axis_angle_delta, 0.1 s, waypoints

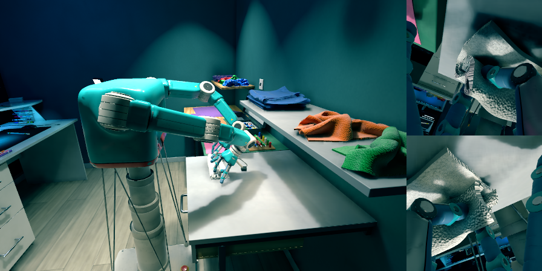R 365 26 785, -68 1 -73, -71 -27 65, 7, tips 0 -16 119, 81 0 120, 0 4 125, -79 0 121. L 373 237 781, -68 2 -73, 70 -28 -66, 8, tips 0 18 122, 75 0 122, 0 -3 122, -85 0 118. Base. Camera 267 -899 1298, 4 94 -33, 100 -5 -3

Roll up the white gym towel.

right position: 0.6 -0.2 -0.2; rotation: -0.20 -0.98 0.00 3.6; gripper: 0.0; thumb: 0.0 2.1 -1.3; index: 0.2 0.0 -0.1; middle: 0.0 -3.9 -4.1; ring: -0.1 0.0 0.0
left position: 0.2 0.2 0.0; rotation: 0.07 -1.00 0.00 3.1; gripper: 0.0; thumb: 0.0 -2.6 -1.7; index: 0.0 0.0 0.0; middle: 0.0 3.3 -3.3; ring: 0.0 0.0 0.0
base: 0.0 0.0 0.0
